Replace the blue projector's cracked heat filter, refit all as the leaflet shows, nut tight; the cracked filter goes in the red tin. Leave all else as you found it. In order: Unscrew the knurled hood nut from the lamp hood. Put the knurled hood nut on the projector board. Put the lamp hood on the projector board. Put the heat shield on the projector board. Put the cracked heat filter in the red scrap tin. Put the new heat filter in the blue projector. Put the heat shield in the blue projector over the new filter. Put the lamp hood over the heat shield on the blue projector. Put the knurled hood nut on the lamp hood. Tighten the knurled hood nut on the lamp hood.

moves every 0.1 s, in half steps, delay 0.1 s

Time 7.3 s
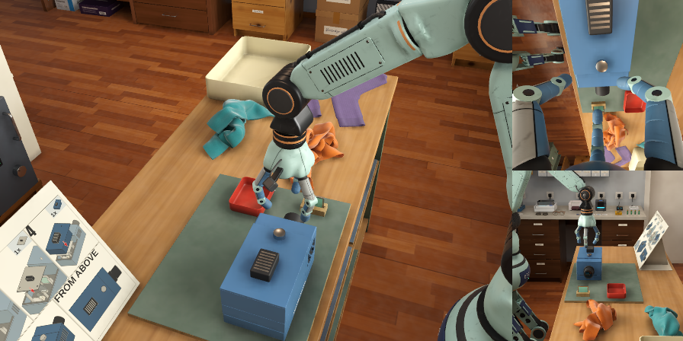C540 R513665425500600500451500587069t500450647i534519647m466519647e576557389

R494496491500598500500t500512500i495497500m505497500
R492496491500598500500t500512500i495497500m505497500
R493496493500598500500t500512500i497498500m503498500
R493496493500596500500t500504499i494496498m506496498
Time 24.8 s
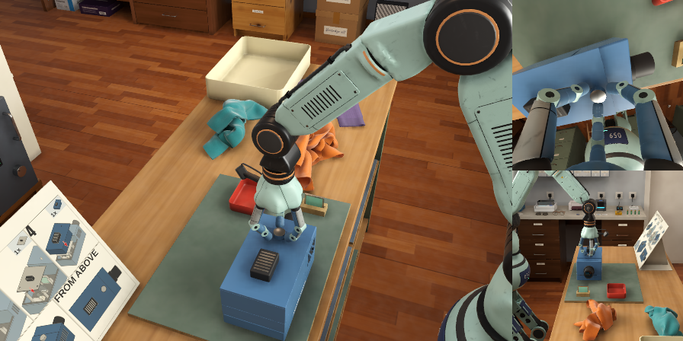C540 R508682421500600500596500528029t500478647i520511647m481512647e566562392

R500500500502562500500t500505500i495497500m500499500
R500500500500510500500t500502499i496499498m503498498
R500500500500444500500t500505498i491496496m508495496
R500500498500402500500t500508496i487494493m513492494
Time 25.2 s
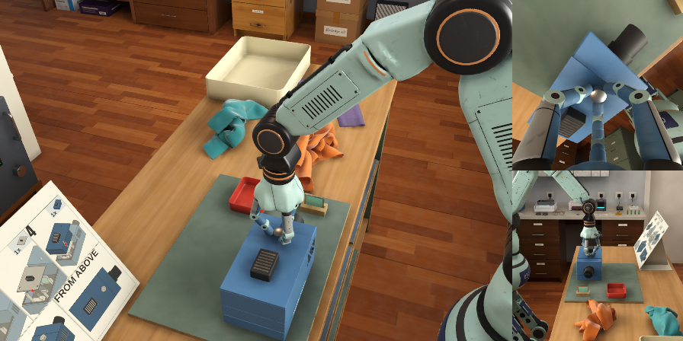C540 R508682421500600500599500484022t500482647i517509648m482511647e566562392

R500500498498392500500t500510495i487492493m515493493
R500498500498390500500
R500498500500390500500
R500498500500390500500t500508496
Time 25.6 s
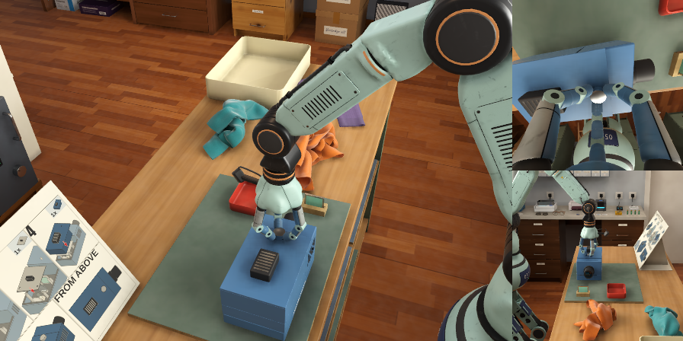C540 R508682421500600500582500558020t500483646i515509647m483509647e566562392

R500498500498390500500m514494493
R500498502498390500500
R500498502500388500500
R500498500500390500500t500509496m514496494
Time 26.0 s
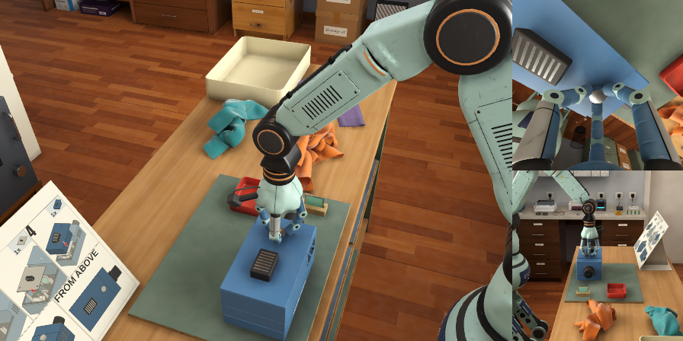C540 R508682421500600500511500599020t500483646i515508646m483509647e566562392

R500498500498390500500
R500498502498388500500
R498498502500388500500
R498498500500390500500
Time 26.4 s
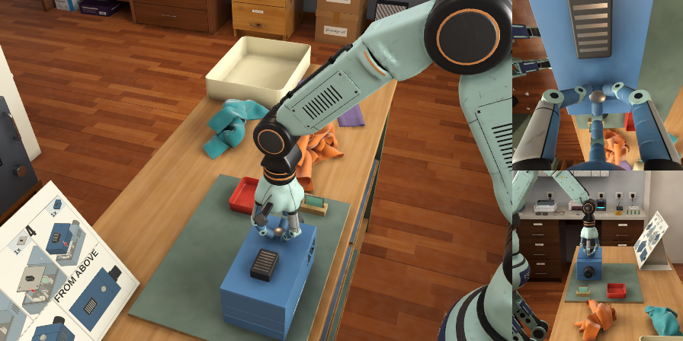C540 R509682421500600500434500575020t500482646i516508646m483509646e566562392

R498498500500390500500
R498498502500390500500
R498498500500388500500
R498498500500388500500
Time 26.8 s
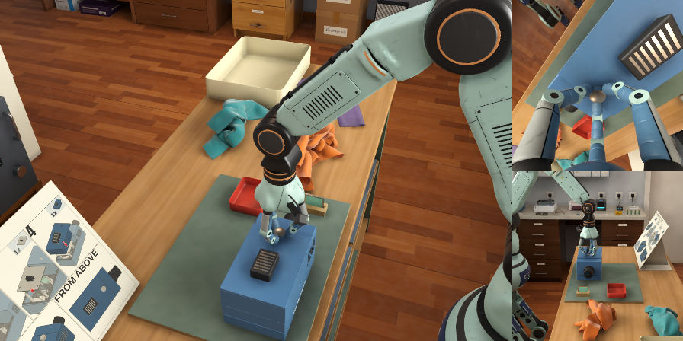C540 R509682421500600500400500503020t500482646i516508646m484509646e566562392

R498498500498390500500
R496498501498390500500
R496498501500388500500
R498498500500388500500
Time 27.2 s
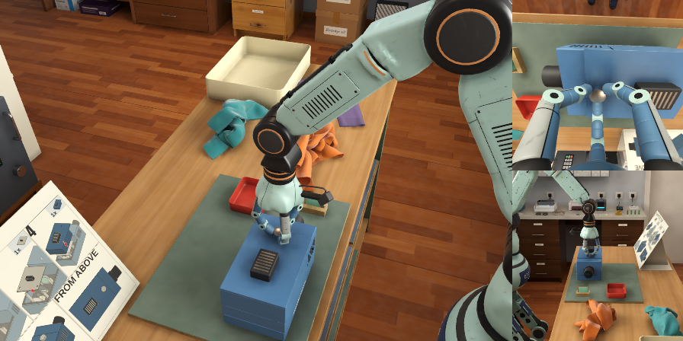C540 R509682421500600499431500428020t500482646i516508646m484509646e566562392

R498498500500390500500
R498498500500388500500
R498498498498386500500
R498498498498388500500
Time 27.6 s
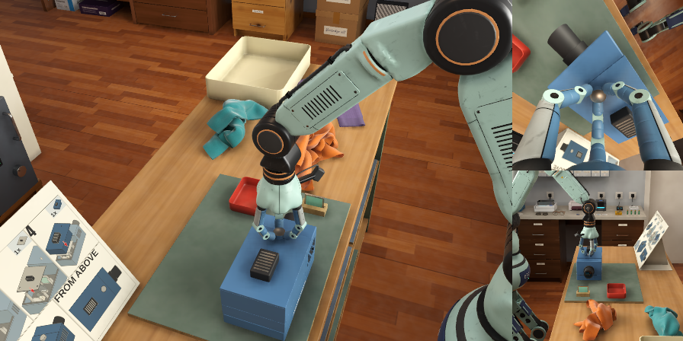C540 R509682421501600500508500400020t500483646i516508647m484509646e566562392

R498498498500390502500
R500498498500416502500
R500498500500458500500i486495493
hold
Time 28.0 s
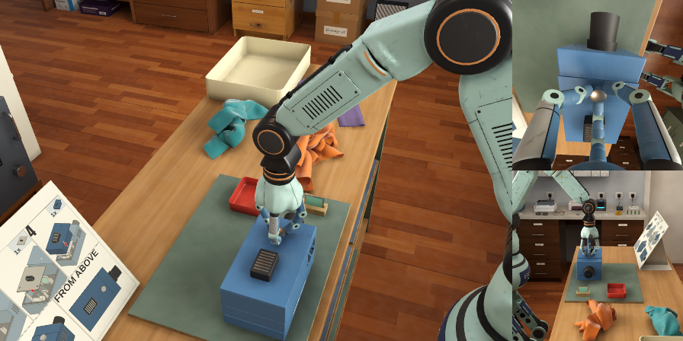C540 R508682421500600500574500433020t500483646i517508647m485510646e566562392

hold
R500498498500506500500t500506497i489495495m509496496
R500498498500514500500t500502499i496498499m503499499
R500498498500534500500t500499500i501501500m499500500
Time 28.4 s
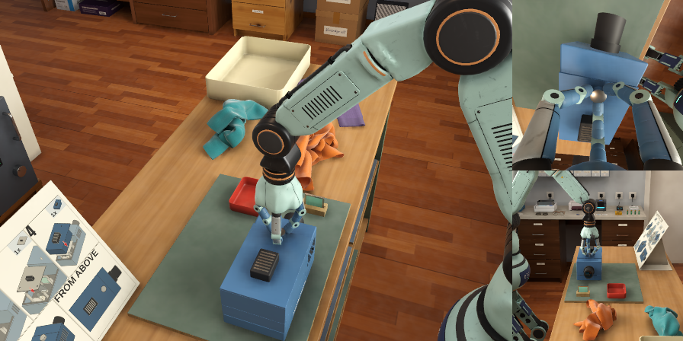C540 R508682421500600500577500436020t500483646i517508647m484510646e566562392

R500498500500558500500t500497500i502502500m497501500
R500498500500582500500t500496500i503503500m496502500
R500500500500600500500
R500500500500608500500m498501500
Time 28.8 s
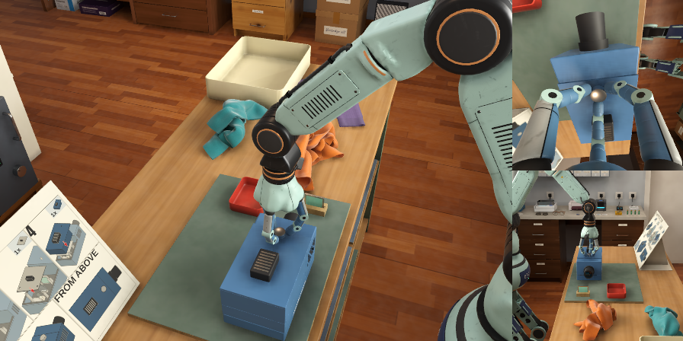C540 R508682421500600500545500410026t500480646i519510647m482511647e566562392

R500500500502610500500t500499500
R500500500502610500500t500499500i500501499
R500500500500612500500
R500500500500612500500t500499500
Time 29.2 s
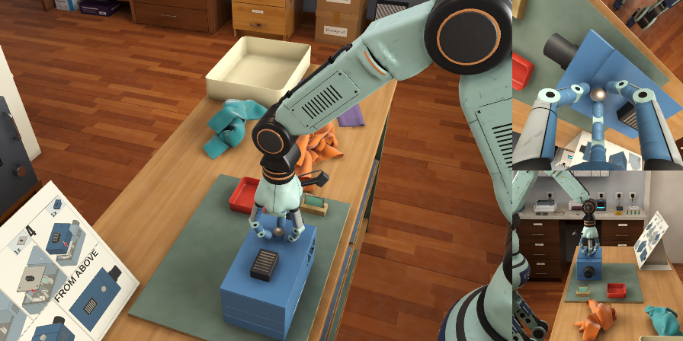C540 R508682421500600500465500406030t500478646i521511647m480512647e566562392

R500500500500610500500
R500500500500608500500
R500500500502610500500
R500500500502612500500
